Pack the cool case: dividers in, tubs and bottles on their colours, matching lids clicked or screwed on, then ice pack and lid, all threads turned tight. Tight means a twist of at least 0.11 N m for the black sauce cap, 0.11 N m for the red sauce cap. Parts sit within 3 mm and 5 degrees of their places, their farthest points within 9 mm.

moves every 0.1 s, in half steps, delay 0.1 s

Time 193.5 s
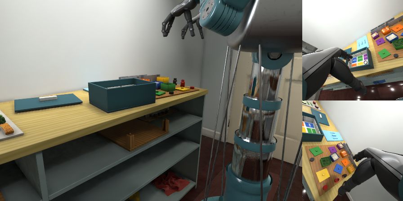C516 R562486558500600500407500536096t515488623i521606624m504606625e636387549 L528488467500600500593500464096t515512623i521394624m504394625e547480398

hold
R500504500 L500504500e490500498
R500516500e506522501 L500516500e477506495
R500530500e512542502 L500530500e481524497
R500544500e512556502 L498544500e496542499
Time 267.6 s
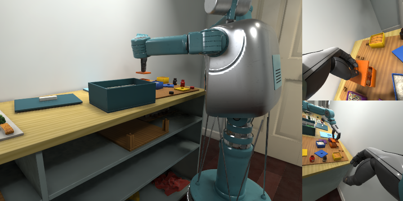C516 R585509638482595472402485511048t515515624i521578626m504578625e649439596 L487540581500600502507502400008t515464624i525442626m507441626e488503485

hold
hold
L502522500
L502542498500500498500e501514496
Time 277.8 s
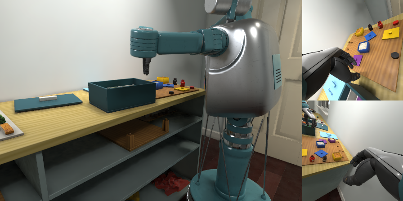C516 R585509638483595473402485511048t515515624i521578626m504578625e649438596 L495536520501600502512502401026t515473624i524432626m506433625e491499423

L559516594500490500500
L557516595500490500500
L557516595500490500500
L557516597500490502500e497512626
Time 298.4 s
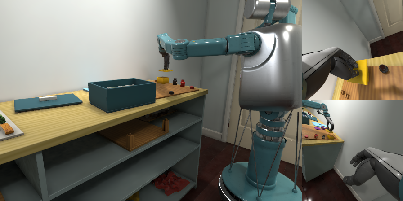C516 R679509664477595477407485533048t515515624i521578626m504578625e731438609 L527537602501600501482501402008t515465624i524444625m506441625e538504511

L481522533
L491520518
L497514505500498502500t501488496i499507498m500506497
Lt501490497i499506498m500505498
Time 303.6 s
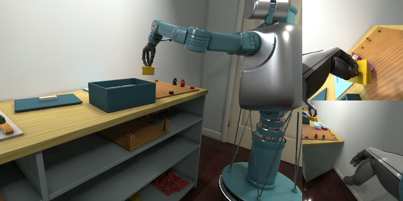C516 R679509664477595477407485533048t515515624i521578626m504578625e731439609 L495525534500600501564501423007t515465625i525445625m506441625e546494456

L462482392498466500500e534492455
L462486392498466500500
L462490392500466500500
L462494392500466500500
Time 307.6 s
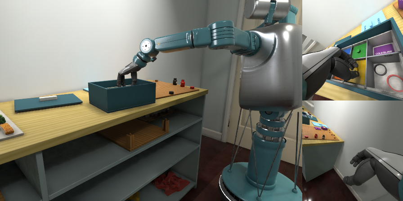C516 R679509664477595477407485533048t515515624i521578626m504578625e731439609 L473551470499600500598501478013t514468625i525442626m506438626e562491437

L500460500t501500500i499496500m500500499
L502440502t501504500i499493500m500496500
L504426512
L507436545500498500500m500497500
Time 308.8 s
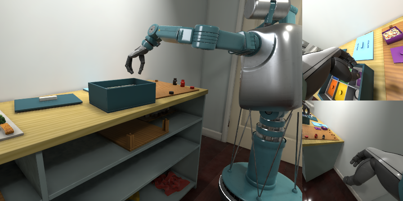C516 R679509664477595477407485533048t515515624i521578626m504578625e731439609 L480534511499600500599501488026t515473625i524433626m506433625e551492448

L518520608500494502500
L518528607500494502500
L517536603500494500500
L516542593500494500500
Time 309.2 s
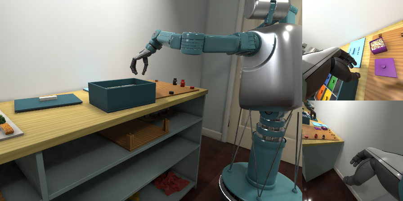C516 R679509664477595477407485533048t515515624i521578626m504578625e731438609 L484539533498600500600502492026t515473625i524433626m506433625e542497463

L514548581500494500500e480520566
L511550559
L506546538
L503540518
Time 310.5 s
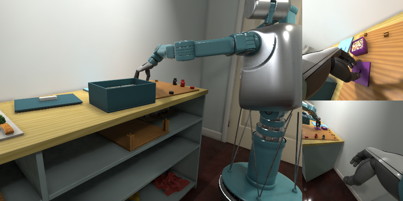C516 R679509664477595477407485533048t515515624i521578626m504578625e731438609 L487557550499600500600501496026t515473625i524433626m506433625e538505479

L500520500t500493500i500507500m500505500
L500512502i500507499m500505500
Lt500494499i500507499m500505500
Lt500494500m500505500
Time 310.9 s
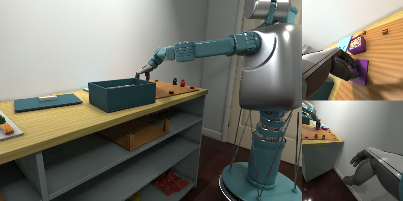C516 R679509664477595477407485533048t515515624i521578626m504578625e731438609 L487561550498600500600502496015t515468625i524439626m506437625e538507480

Lt501493500i500501500m500505500
Lt501494500m500500499
Lt501496498i499503499m500502499
L500506498t501491497i499507498m500505498
L500490498t501487495i498509497m500508497
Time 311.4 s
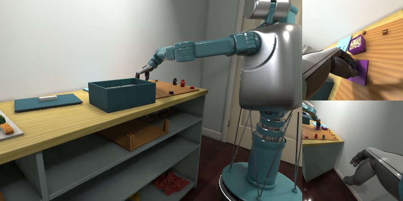C516 R679509664477595477407485533048t515515624i521578626m504578625e731438609 L487561550498600500600502496010t515465626i524440626m506439626e538507480

L500470500t501486495
L495440505
L487422510500498502500
L463420526500492500500
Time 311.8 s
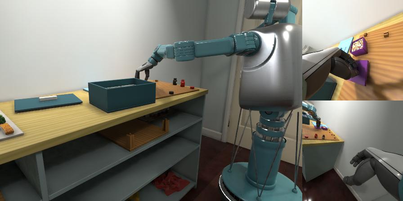C516 R679509664477595477407485533048t515515624i521578626m504578625e731438609 L487557550499600500600501496008t515464624i524442625m506441625e537505480

L441430541500486500500
L431448551500484500500e490482598
L431462551500484500500
L438482544500486502500
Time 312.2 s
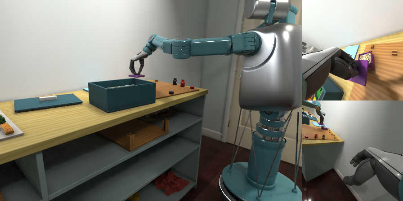C516 R679509664477595477407485533048t515515624i521578626m504578625e731438609 L476541557499600500600501504008t515464624i524442625m506441625e536502494

L450500534500490502500
L469514521498494502500
L485518508
L494514503500498502500
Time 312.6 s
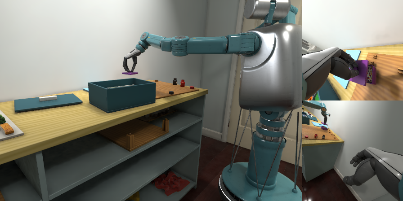C516 R679509664477595477407485533048t515515624i521578626m504578625e731438609 L466539564499600500599501512008t515464624i524442625m506441625e537500511

L498506500
L500502500500500502500
hold
L500500500
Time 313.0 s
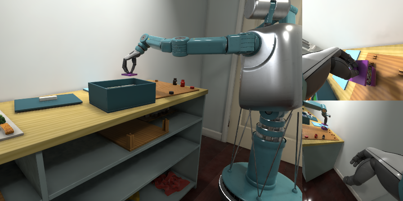C516 R679509664477595477407485533048t515515624i521578626m504578625e731438609 L465541565498600500599502513008t515464624i524442625m506441625e537501512

L500512500
L502532500502500498500
L502544500504500497500
L500538500
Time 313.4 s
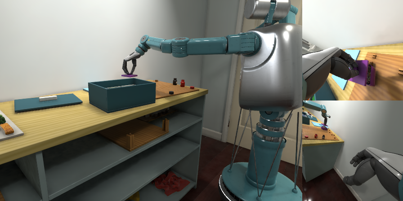C516 R679509664477595477407485533048t515515624i521578626m504578625e731439609 L465544565499600500599501513008t515464624i524442625m506441625e537502511

L500526500
L500516500
L500512500
L500510500
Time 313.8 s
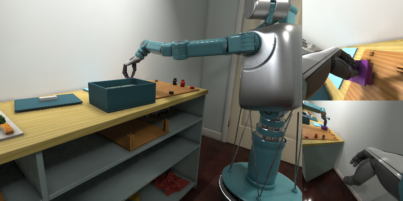C516 R679509664477595477407485533048t515515624i521578626m504578625e731439609 L466550565499600501599501513008t515464624i524442625m506441625e538505511

L500512500
L500518500
L500524500
L500532500
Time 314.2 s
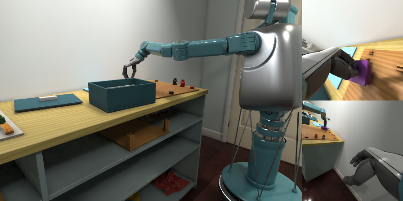C516 R679509664477595477407485533048t515515624i521578626m504578625e731438609 L466552565499600502599501513008t515464624i524442625m506441625e538506511

L500534500
L498536500
L498528500
L500514498
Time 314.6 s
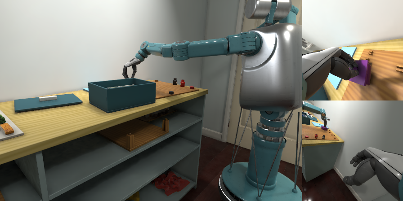C516 R679509664476594477407485533048t515515624i521578626m504578625e731438609 L466552565498600503599501513008t514464624i524442625m506440625e538506511

L500500498
L500488500
L500474500
L500464500
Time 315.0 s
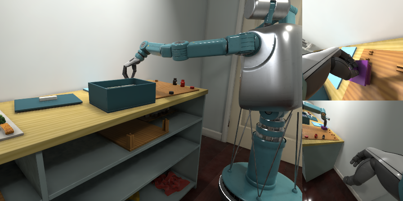C516 R678509664477595477407485533048t515515624i521578626m504578625e731439609 L465552565499600501599500513008t514464624i524442625m506441625e538506511

L500466500
L500476500
L500486500
hold
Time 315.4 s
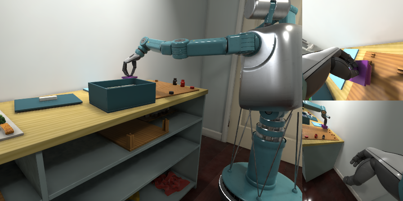C516 R679509664477595477407485533048t515515624i521578626m504578625e731438609 L465546565499600501599501513008t514464624i524442625m506441625e537503511

hold
hold
L502490488e495490482
L506480471500502500500
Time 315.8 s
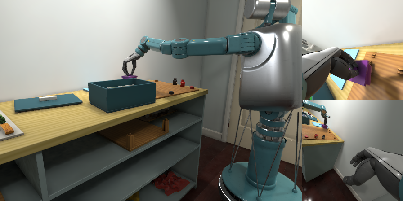C516 R679509664477595477407485533048t515515624i521578626m504578625e731438609 L465545565499600501599501513008t514464624i524442625m506441625e537503511

L508468448500504500500
L510462434500508500500
L511452422500508500500
L513446413500508500500
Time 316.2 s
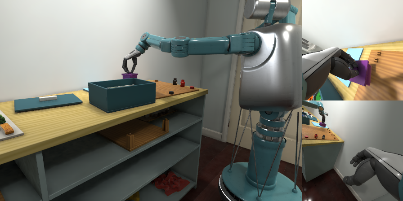C516 R679509664477595477407485533048t515515624i521578626m504578625e731439609 L467540558499600501599501511008t514464624i524442625m506441625e536501499

L514446407500510500500
L516450405498510500500
L516456403500510500500
L515462401500510500500
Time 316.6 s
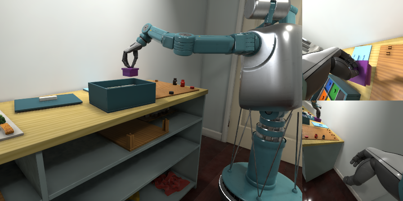C516 R679509664477595477407485533048t515515624i521578626m504578625e731439609 L470528537498600501600502503008t514464624i524442625m506441625e537498479

L515470397500510500500
L515480399500512500500
L516490403500510500500
L513500413500508500500
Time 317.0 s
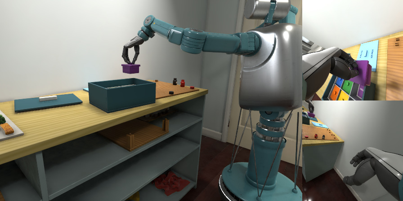C516 R679509664477595477407485533048t515515624i521578626m504578625e731439609 L472522518497600501600503496008t514464624i524442625m506441625e544494460

L512510429500508498500
L508518448500506498500e529498461
L505522469
L502520486
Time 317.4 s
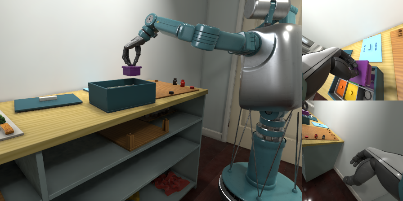C516 R679509664477595477407485533048t515515624i521578626m504578625e731439609 L475523500498600502599503489008t514464624i524442625m506441625e552492448

L501512496
L500504498
hold
hold
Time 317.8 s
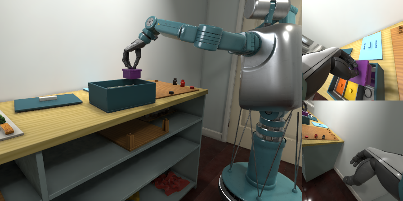C516 R679509664477595477407485533048t515515624i521578626m504578625e731439609 L475526498498600502599502489008t514464624i524442625m506441625e553492446

hold
L500520502498500500500
L498540502496500501500
L498552500
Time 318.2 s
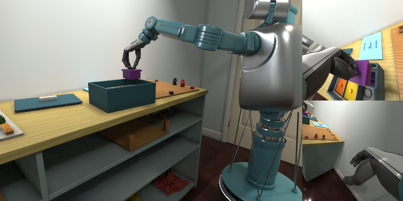C516 R679509664477595477407485533048t515515624i521578626m504578625e731439609 L475527499498600501599502489008t514464624i524442625m506441625e553492446

L500554500
L502552500
L500548500
L500544500
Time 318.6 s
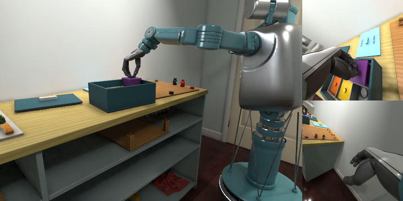C516 R679509664477595477407485533048t515515624i521578626m504578625e731439609 L475539499498600500599502489008t514464624i524442625m506441625e554492445

L500542500
L500536500
L502530500
L500524500
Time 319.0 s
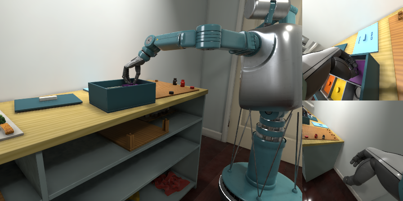C516 R679509664477595477407485533048t515515624i521578626m504578625e731439609 L475547499498600500599502489008t514464624i524442625m506441625e554492446

L500518500
L500512500
L500506500
hold
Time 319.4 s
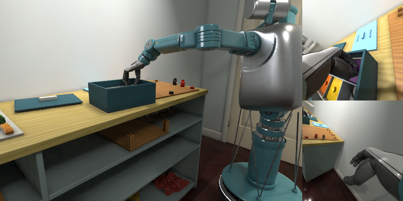C516 R679509664477595477407485533048t515515624i521578626m504578625e731439609 L475552498498600500599502490008t514464624i524442625m506441625e553493446

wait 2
R502500502500502500500
R507500505498506502500
R515500508497510507500
R524502511498516510500e538512496
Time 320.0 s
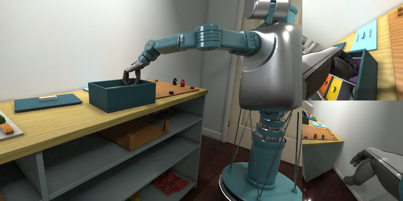C516 R679509664476594477407485534048t515515624i521578626m504578625e731439608 L475552498498600500599502489008t514464624i524442625m506441625e553493446

R530504514496522513500e551518492
R535506517492528517500e558524493
R537512521489532520500e564532493
R539518518485534524500e570542492
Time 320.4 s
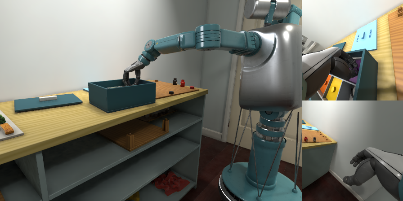C516 R685510667463591479416478549048t515515624i521578626m504578625e741442607 L475552498498600500599502489008t514464624i524442625m506441625e553493446

R537526517482536527500e573552491
R531534516478536530500e574564493
R520542513474536532500e572576495
R505552507469536537500e566588498
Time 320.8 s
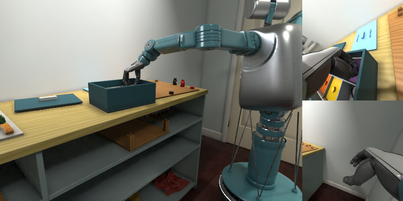C516 R691514671442579480436471572048t515515624i521578626m504578625e756453605 L475552498498600500599502489008t514464624i524442625m506441625e553492446

R484558502463532538500e557598504
R463562495459526538500e544608512
R438560489457520539500e529614518
R414556480455516537500e512616525
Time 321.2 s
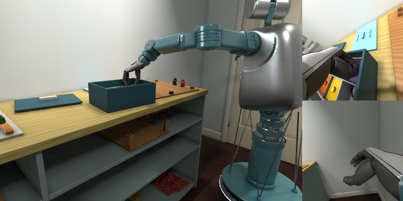C516 R688525672418554479462478590048t515515624i521578626m504578625e768473606 L475552498498600500599502489008t514464624i524442625m506441625e553492446

R388550468453508535500e495620533
R368536455452500533500
R350522442454492529500
R342510431457488523500e441594549 L500502500
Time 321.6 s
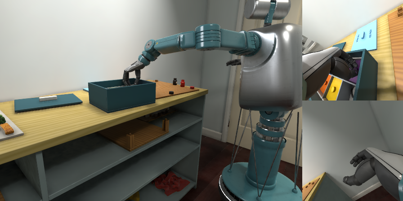C516 R665534665407522471471502596048t515515624i521578626m504578625e767498613 L475552498498600500599502489008t514464624i524442625m506441625e553493446

R339498425470484513500
R341490423484482500500
R346486420497482492500
R355478412504482489500e389524553
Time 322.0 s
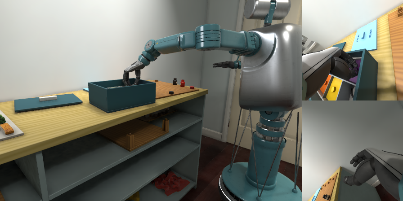C516 R632534650409504458460520589048t515515624i521578626m504578625e752515624 L475552498498600500599502490008t514464624i524442625m506441625e553493446

R368474404510480488500e388504549
R382470402514482488500e387488541
R398470402518484487500e392478534
R413470406522486487500e399468525
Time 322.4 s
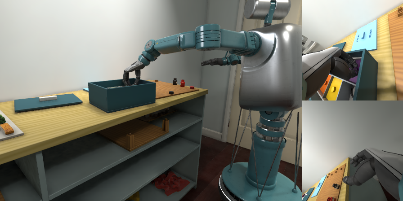C516 R604529630417514447449519584048t515515624i521578626m504578625e728517635 L475552498498600500599502490008t514464624i524442625m506441625e553493446

R428476414523486489500e406462518
R443478419523488491500e417458510
R455484430523492491500e428460507
R465486441521494493500e437462501
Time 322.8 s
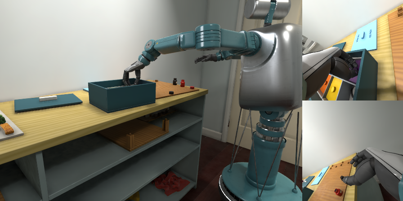C516 R588524611424530442442510581048t515515624i521578626m504578625e708510639 L475552498498600500599502489008t514464624i524442625m506441625e553493446

R473490452517494493500e449466499
R481492464516496496500e461472498
R488496475512498496500e473478498
R494498485506498497500
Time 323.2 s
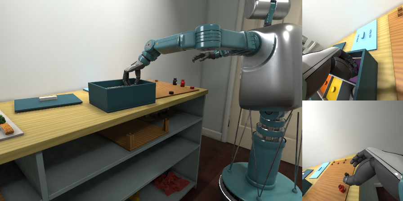C516 R582522601428541444440502580048t515515624i521578626m504578625e697503639 L475552498498600500599502489008t514464624i524442625m506441625e553493446

hold
hold
R500500500
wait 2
R493514497 L500484500
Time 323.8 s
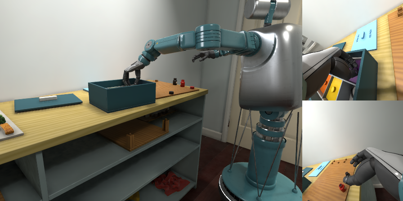C516 R581522599429543445439501579048t515515624i521578626m504578625e695501639 L475552498498600500599502489008t514464624i524442625m506441625e553493446

R489532492502500500500 L500466500t502489497i499505499m500505498
R482554485 L500438500t501496499i500502499m500502499
R477568481e473556484 L505424505t500501500i500499500m500499500
R475576481e473562480 L524428525
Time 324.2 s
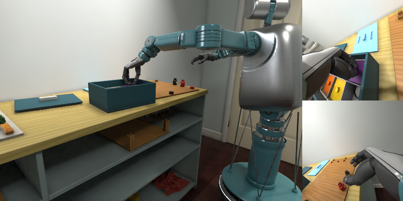C516 R579528597429544445439500579048t515515624i521578626m504578625e692506638 L475545498498600500599502489009t515465624i524442626m507440625e554492445

R477578481e479562479 L546444550t500502500i500498500m500498500
R484570486e485556480 L565472569500498500500t500502500i500498500m500498500
R491558493e494544485 L572496576t500508500i500492500m500492500
R497542496e500532488 L576510578500498498500t500513500i500487500m500488500
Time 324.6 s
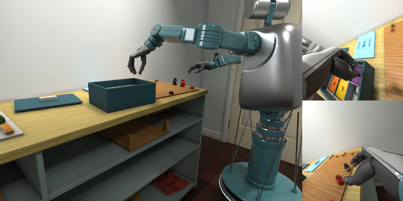C516 R575544594429544445439500579048t515515624i521578626m504578625e688519633 L484534507497600500599503490013t515467624i524440625m507438625e553492446

R500528498e503520491 L578514577t500512500i500488500
R500512500e501510496 L582514575500498498500m500494500
Re500504500 L584516572
L583516570500498498500
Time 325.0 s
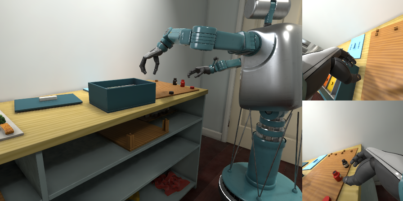C516 R574550593429544445439500579048t515515624i521578626m504578625e688523632 L500536523498600500600502491038t514479624i524427625m507426625e549493451

R500500500 L585516568t501501500
L589516566502498498500
L590516563
L592516559500498498500e469516577
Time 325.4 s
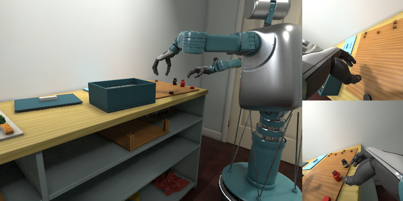C516 R574550593429544445439500579048t515515624i521578626m504578625e688524632 L516539536498600500600502492040t515480624i524426625m507426625e543497462

L593516557
L597514552
L599516552500498498500e481518606
L598518550e486486611
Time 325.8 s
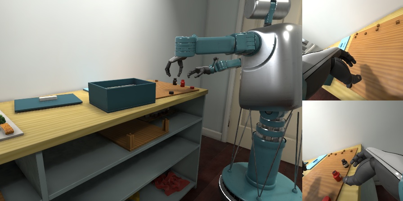C516 R574550593429544445439500579048t515515624i521578626m504578625e688524631 L538543549499600500600501494040t515481624i524426625m507426625e537501480

L598518548500498498500e493460614
L589520541e502458611
L580526535500498498500e511470601
L560532525e514484579
